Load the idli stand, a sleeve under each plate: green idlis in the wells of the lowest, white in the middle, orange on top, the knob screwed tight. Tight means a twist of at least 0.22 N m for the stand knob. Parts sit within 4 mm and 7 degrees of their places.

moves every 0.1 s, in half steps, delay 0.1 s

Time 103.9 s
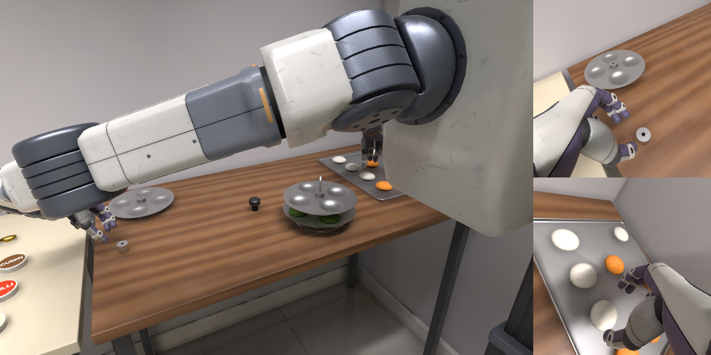C525 R579609502500600500558500581066t515506624i524587625m506588625r490540566l478539559e636520469 L396611411544589508517500401037t515480625i524427626m506428625r490459566l479461559e437541337

Lt500523500i496475500m499525472
Lt500528498i495472498m500525456
Lt501522497i494481497m502513462
hold
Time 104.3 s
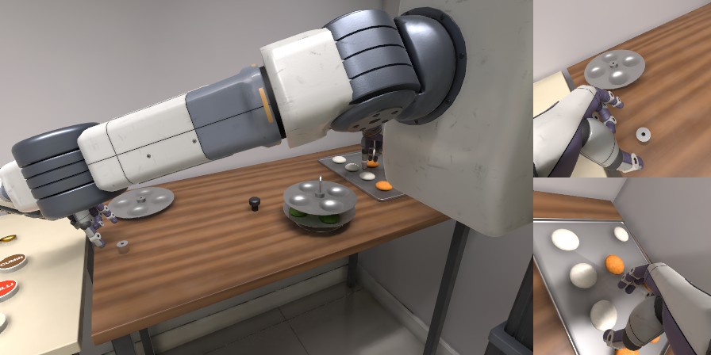C525 R579609502500600500558500581066t515506624i524587625m506588625r490540566l478539559e636520469 L396611411544589508517500401066t515507624i518396625m506457582r490459566l479461559e437541337

Lt500505499i497498499
Lm500500498
hold
R499510499
R499532496
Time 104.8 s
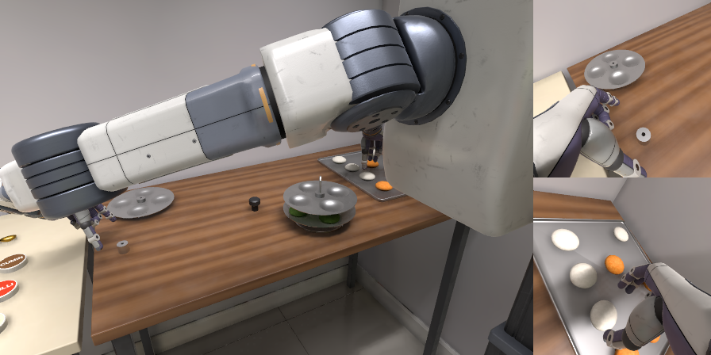C525 R579609502500600500558500581066t515506624i524587625m506588625r490540566l478539559e635521469 L396611411544589508517500401071t515512623i515395624m506457575r490459566l479461559e437541337

R497550494499498499500
R499552496
R499540499
R500520500
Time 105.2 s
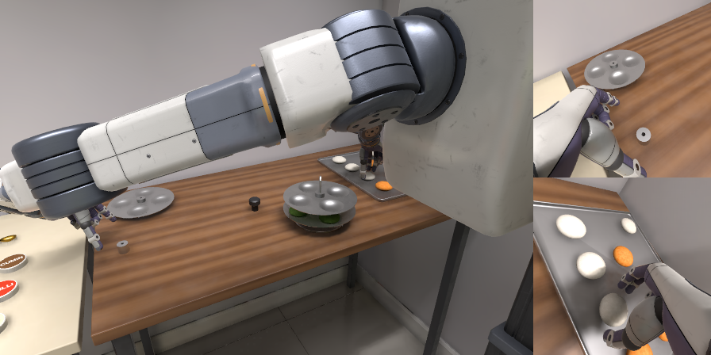C525 R578619501501600500557500582066t515506624i524587625m506588625r490540566l478539559e632526469 L396611411544589508517500401071t515512623i515395624m506457575r490459566l479461559e437541337

hold
hold
Rt500505500i500495500m500496500
Rt500513500i500487500m500488500
Rt500513500i500487500
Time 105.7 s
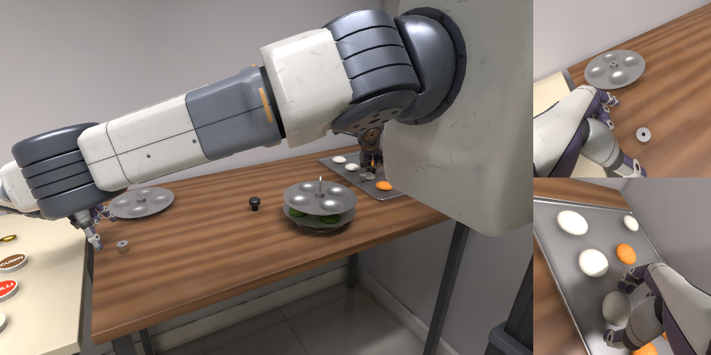C525 R578620501501600500557500582061t515508624i524585625m506586625r490540566l478539559e632527469 L396611411544589508517500401071t515512623i515395624m506457575r490459566l479461559e437541337

Rt500501500i500499500m500499500
Rt501503500i499500500m500501500r500500499l501500499
Rr500500497l501500498
Ri500497500m500498500l501500497
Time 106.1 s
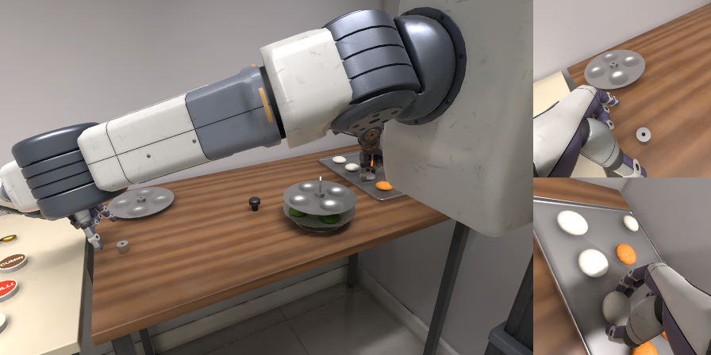C525 R578620501501600500557500582049t515515624i524579625m506580625r490540565l479539559e632527469 L396611411544589508517500401071t515512623i515395624m506457575r490459566l479461559e437541337

Rt500503500r500500497
Rt500503500i500496500m500498500r500501498l500501498
Rt500504500r500501498
Rm500498500
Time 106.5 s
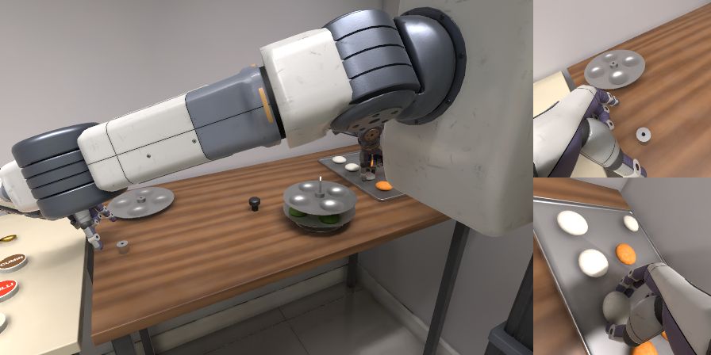C525 R578620501501600500557500582047t515516624i524578625m506579626r490541561l479540556e632527469 L396611411544589508517500401071t515512623i515395624m506457575r490459566l479461559e437541337

R500498500t500505500l500500499
R496482496
R487460487
R467448471500498500500
R446444455500494500500
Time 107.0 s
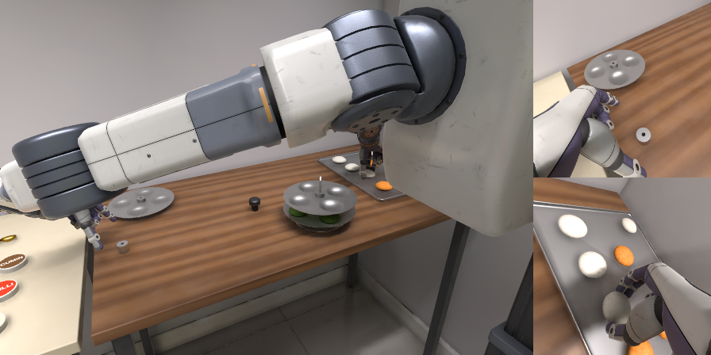C525 R576615499500600500557500582046t515516625i524578625m506578626r490541561l479540555e632523469 L396611411544589508517500401071t515512623i515395624m506457575r490459566l479461559e437541337

R433448443500494500500
R431454441500494500500
R429458439500492500500
R429464439500492500500
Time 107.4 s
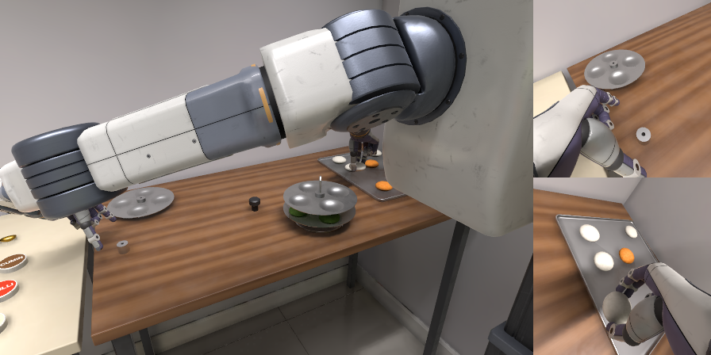C525 R562604488500600500553500585046t515517625i524578625m506578626r490541561l479540555e621520470 L396611411544589508517500401071t515512623i515395624m506457575r490459566l479461559e437541337

R426470436499494501500
R424474437499494501500
R423482436500492500500
R423490436500492500500
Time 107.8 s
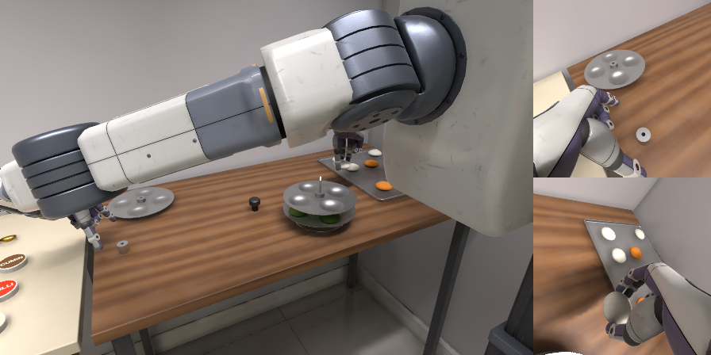C525 R546597474500600500549500587046t515517625i524578625m506578626r490541561l479540555e606519469 L396611411544589508517500401071t515512623i515395624m506457575r490459566l479461559e437541337

R423498433500494500500
R423502433500494500500
R430514440499494501500
R443524450499496501500
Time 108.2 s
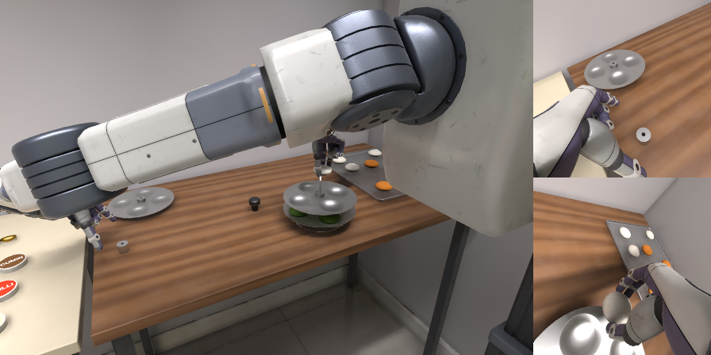C525 R529597460500600500544500590046t515517625i524578625m506578626r490541561l479540555e588522464 L396611411544589508517500401071t515512623i515395624m506457575r490459566l479461559e437541337

R466530469
R487532487500498500500
R500522500
hold
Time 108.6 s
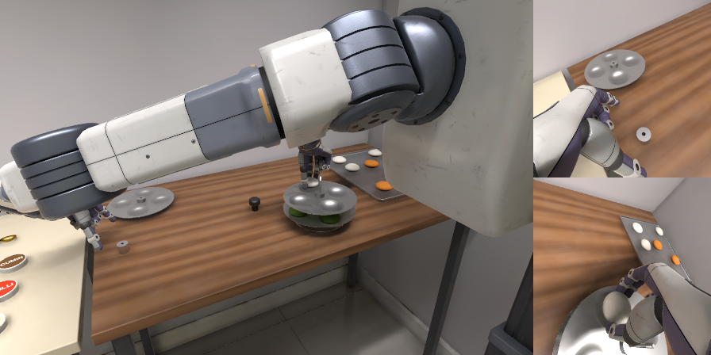C525 R522603455500600500543500590046t515517625i524578625m506578626r490541561l479540555e583527461 L396611411544589508517500401071t515512623i515395624m506457575r490459566l479461559e437541337

hold
hold
Rt501504500
R499498501t500501500i500499500m500499500
Rt500499500i500501500m500501500
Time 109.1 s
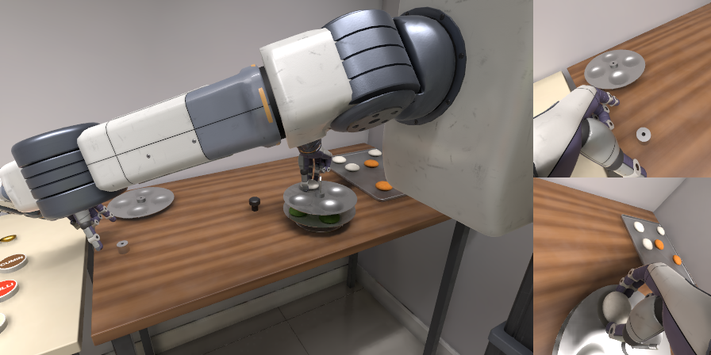C525 R523604455500600500543500591047t515516625i524578625m506578626r490541561l479540555e583527461 L396611411544589508517500401071t515512623i515395624m506457575r490459566l479461559e437541337

Rt500497500i500503500m500503500
Rt500495500i500505500m500505500
Rt500490500i500509500m500508500r500500502l500500502
Rt500492500i500507500r500499503l500499503
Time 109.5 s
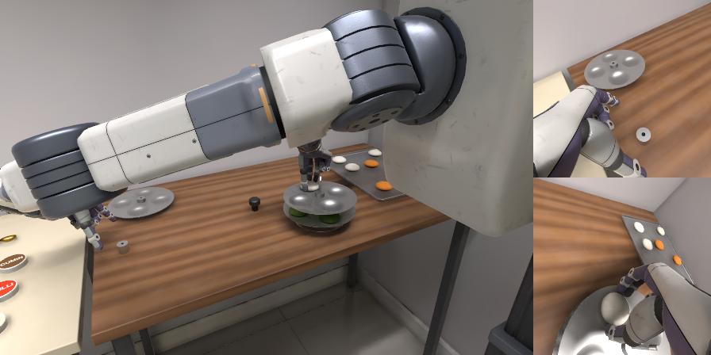C525 R522604455500600500543500591057t515511625i524583626m506583626r490541561l479540555e583526461 L396611411544589508517500401071t515512623i515395624m506457575r490459566l479461559e437541337

R500498500
R503480503r500500502l501499503
R506460508500502500500r500500502l500500502
R523460534
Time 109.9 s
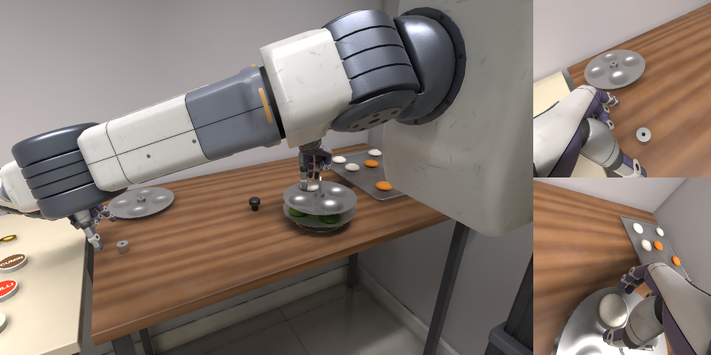C525 R523599456500600500543500590066t515506625i524587625m506587626r490540565l479539559e584524462 L396611411544589508517500401071t515512623i515395624m506457575r490459566l479461559e437541337

R545476563500504500500l500500501
R556494580500506500500
R559504583500506500500
R558508581500506500500
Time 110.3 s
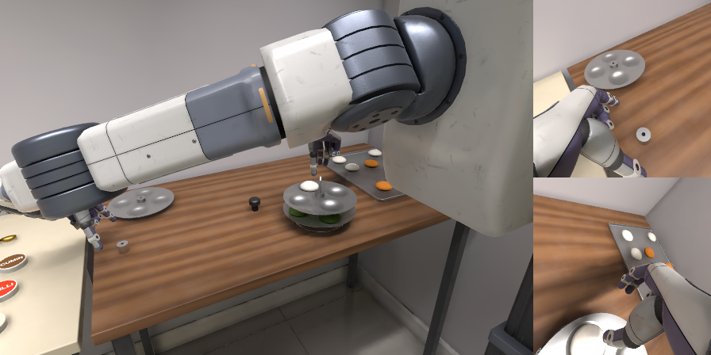C525 R534597471500600500546500589066t515506625i524587625m506587626r490540566l479539560e597520467 L396611411544589508517500401071t515512623i515395624m506457575r490459566l479461559e437541337

R556508583500506500500
R556508583500506500500
R559508583501508499500
R558510581501508499500
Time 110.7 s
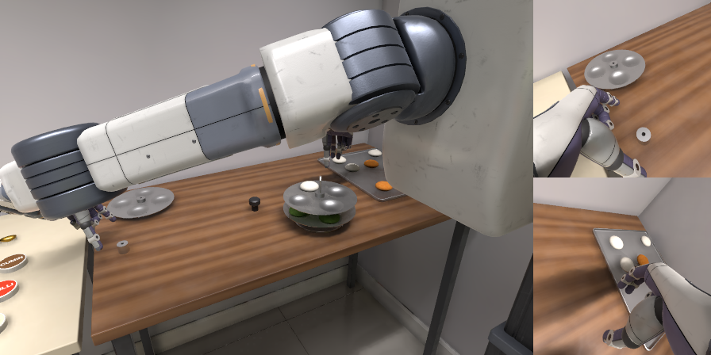C525 R547599489500600500551500586066t515506625i524587625m506587626r490540566l479539560e611519470 L396611411544589508517500401071t515512623i515395624m506457575r490459566l479461559e437541337

R555510581500506500500
R556512580500506500500
R558514581500506500500
R558520581500506500500
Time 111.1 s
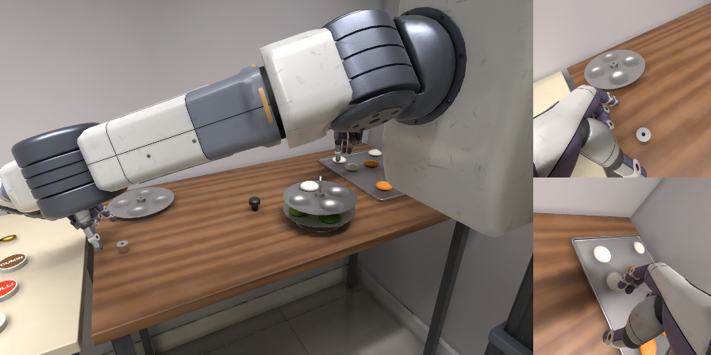C525 R559601506500600499555501584066t515506625i524587625m506587626r490540566l479539560e620519470 L396611411544589508517500401071t515512623i515395624m506457575r490459566l479461559e437541337

R556524580503506500500
R545530563503504500500
R532534545500504500500
R516526524500502500500
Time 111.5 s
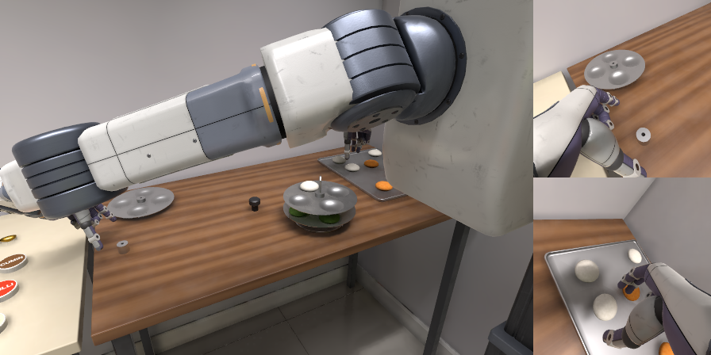C525 R570608520500600499558500582066t515506625i524587625m506587626r490540566l479539560e624523470 L396611411544589508517500401071t515512623i515395624m506457575r490459566l479461559e437541337

hold
hold
hold
R501524499
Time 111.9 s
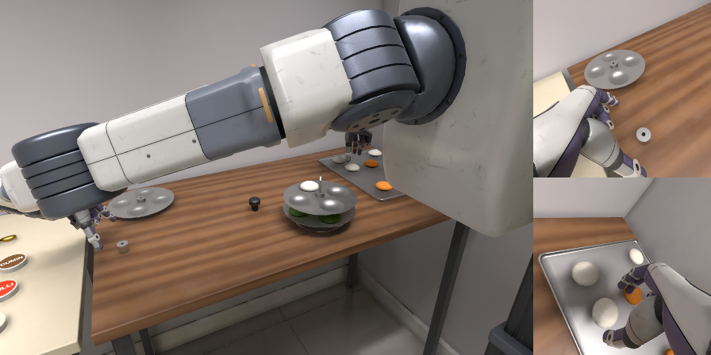C525 R570609521500600500558500582066t515506625i524587625m506587626r490540566l479539560e624524470 L396611411544589508517500401071t515512623i515395624m506457575r490459566l479461559e437541337

R503548500
R501556501
R499544501
R500524500
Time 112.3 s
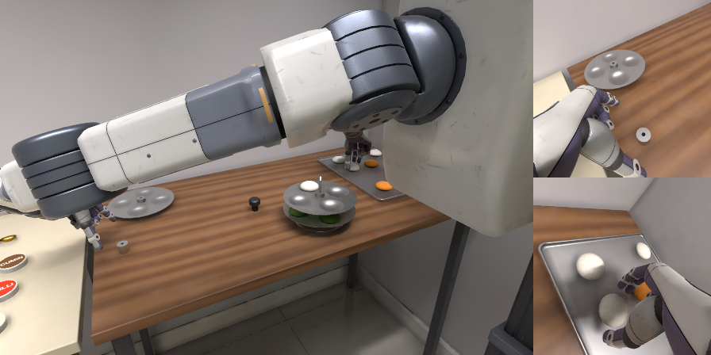C525 R570619521500600500558500582066t515506625i524587625m506587626r490540566l479539560e621530469 L396611411544589508517500401071t515512623i515395624m506457575r490459566l479461559e437541337

hold
hold
hold
R500500500t500504500i500494500m500494500
Rt500510500i500488500m500488500
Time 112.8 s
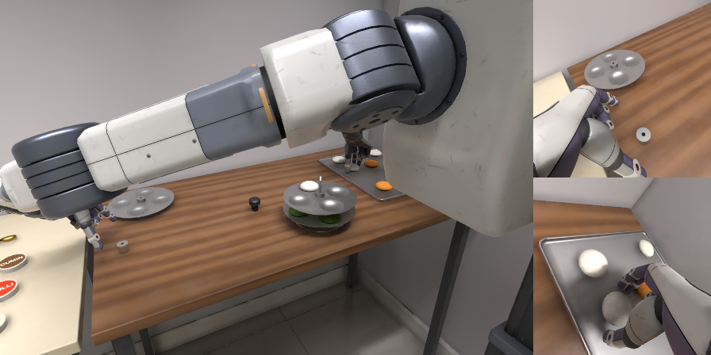C525 R570620521500600500558500582066t515506625i524587625m506587626r490540566l479539560e621530469 L396611411544589508517500401071t515512623i515395624m506457575r490459566l479461559e437541337

Ri500488500m500488500
Rt500509500i500495500m500494500
Rt500498500
Rt501502499i499499500m500499499r500500499l500500498
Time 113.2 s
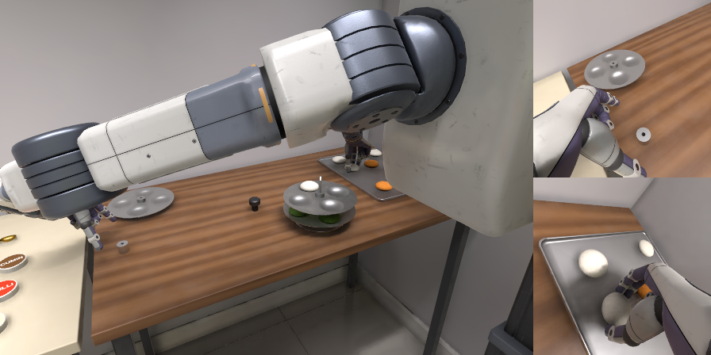C525 R570620521500600500558500582048t515514625i524577626m506577626r490540566l479539560e621530469 L396611411544589508517500401071t515512623i515395624m506457575r490459566l479461559e437541337

Rt501501499m500498499r500500497
Rt500504499i500496499m500496499l501500497
Rt500504500r500500497
Rr499501498l501501498
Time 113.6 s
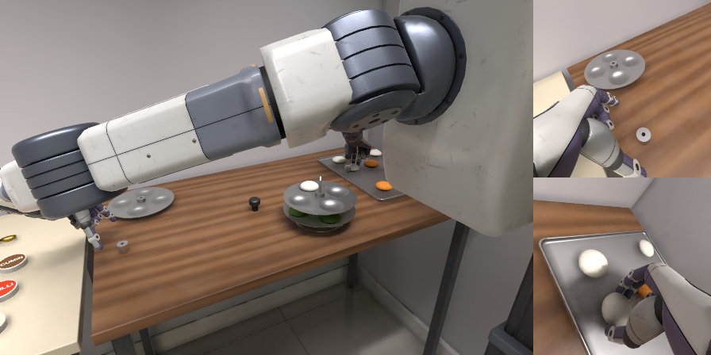C525 R570620521500600500558500582047t515513624i524575625m506575625r491540563l479539557e621530469 L396611411544589508517500401071t515512623i515395624m506457575r490459566l479461559e437541337

Rt500505500i500498500
R500496497l500501499
R496478487r500500499
R490456476
